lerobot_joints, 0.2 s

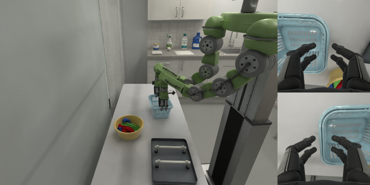R joints 47 -5 35 77 51 -135 -88, 354 -494 127, 0 1 -100, -2 100 1, 42, tips 19 -29 146, 18 29 146, -18 29 147, -18 -29 147. L joints -61 34 11 51 141 117 113, 347 -277 126, 0 1 -100, -2 100 1, 42, tips 19 29 146, 18 -29 146, -18 -29 146, -18 29 147. Torso joints 788. Base. Camera 593 808 821, -5 -89 -45, -100 6 -2
{"right_j1.pos": 47.5, "right_j2.pos": -5.3, "right_j3.pos": 34.6, "right_j4.pos": 77.2, "right_j5.pos": 51.2, "right_j6.pos": -135.5, "right_j7.pos": -87.8, "right_grip.pos": 33, "right_thumb_x.pos": 18.7, "right_thumb_y.pos": -29.0, "right_thumb_z.pos": 146.5, "right_index_x.pos": 18.4, "right_index_y.pos": 29.0, "right_index_z.pos": 146.4, "right_middle_x.pos": -18.4, "right_middle_y.pos": 29.1, "right_middle_z.pos": 146.7, "right_ring_x.pos": -18.4, "right_ring_y.pos": -29.2, "right_ring_z.pos": 146.6, "left_j1.pos": -60.7, "left_j2.pos": 33.5, "left_j3.pos": 10.6, "left_j4.pos": 50.9, "left_j5.pos": 140.6, "left_j6.pos": 116.9, "left_j7.pos": 112.9, "left_grip.pos": 33, "left_thumb_x.pos": 18.6, "left_thumb_y.pos": 28.9, "left_thumb_z.pos": 146.4, "left_index_x.pos": 18.4, "left_index_y.pos": -28.7, "left_index_z.pos": 146.5, "left_middle_x.pos": -18.4, "left_middle_y.pos": -28.8, "left_middle_z.pos": 146.2, "left_ring_x.pos": -18.4, "left_ring_y.pos": 28.6, "left_ring_z.pos": 146.6, "t1.pos": 788.2, "forward.pos": 0.0, "left.pos": 0.0, "turn_left.pos": 0.0}

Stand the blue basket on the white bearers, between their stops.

{"right_j1.pos": 47.5, "right_j2.pos": -4.7, "right_j3.pos": 32.1, "right_j4.pos": 77.1, "right_j5.pos": 48.6, "right_j6.pos": -131.8, "right_j7.pos": -90.4, "right_grip.pos": 33, "right_thumb_x.pos": 18.7, "right_thumb_y.pos": -28.4, "right_thumb_z.pos": 146.4, "right_index_x.pos": 18.4, "right_index_y.pos": 29.3, "right_index_z.pos": 146.3, "right_middle_x.pos": -18.4, "right_middle_y.pos": 29.3, "right_middle_z.pos": 146.6, "right_ring_x.pos": -18.4, "right_ring_y.pos": -28.6, "right_ring_z.pos": 146.5, "left_j1.pos": -60.7, "left_j2.pos": 34.3, "left_j3.pos": 8.7, "left_j4.pos": 49.8, "left_j5.pos": 142.5, "left_j6.pos": 113.4, "left_j7.pos": 114.8, "left_grip.pos": 33, "left_thumb_x.pos": 18.6, "left_thumb_y.pos": 29.1, "left_thumb_z.pos": 146.4, "left_index_x.pos": 18.4, "left_index_y.pos": -28.3, "left_index_z.pos": 146.6, "left_middle_x.pos": -18.4, "left_middle_y.pos": -28.9, "left_middle_z.pos": 146.1, "left_ring_x.pos": -18.4, "left_ring_y.pos": 28.3, "left_ring_z.pos": 146.8, "t1.pos": 788.2, "forward.pos": 0.2, "left.pos": 0.2, "turn_left.pos": 0.0}
